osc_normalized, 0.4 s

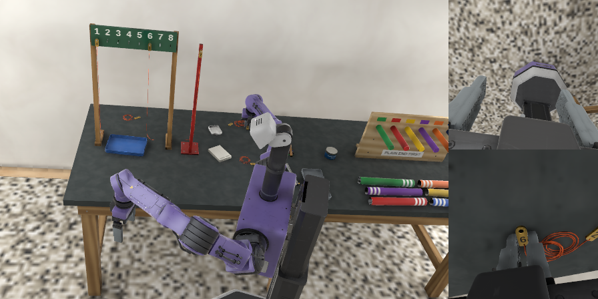R 249 -889 796, 7 -30 -95, 98 21 0, 13. L 506 226 1001, 0 0 -100, 0 -100 0, 94. Base. Camera 66 1220 2199, 11 -79 -60, -96 -23 13

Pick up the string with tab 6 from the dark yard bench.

[-0.033, 0.161, -0.006, 0.000, 0.000, 0.000, 0.74, 0.000, 0.000, 0.000, 0.000, 0.000, 0.000, -1.00, 0.000, 0.000, 0.000]
